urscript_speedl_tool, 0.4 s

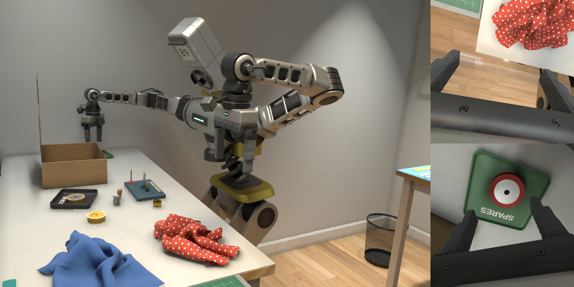R -536 402 1660, 1 100 0, 31 0 95, 72. L 51 229 823, 0 100 0, -50 0 87, 110. Base. Camera 477, 1 23 97, 100 -5 0

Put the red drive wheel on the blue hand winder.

speedl(in_tool([0.001, 0.002, 0.029, 0.00, 0.00, 0.00]), a=5) # right
rq_move(88) # right
speedl(in_tool([0.000, 0.000, 0.000, 0.00, 0.00, 0.00]), a=5) # left
rq_move(0) # left
set_base([0.000, 0.000, 0.000])
